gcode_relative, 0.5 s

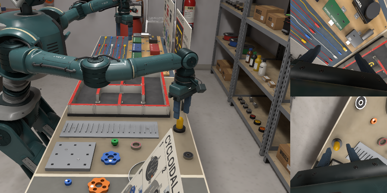R 628 -253 935, 0 0 -100, -71 -70 -1, 48. L 386 438 1037, 0 0 -100, 57 -82 0, 110. Base. Camera 463 -1153 1448, 3 89 -45, 100 -2 3

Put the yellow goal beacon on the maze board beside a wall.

T1 G91 G1 X-0.1 Y10.6 Z-5.9
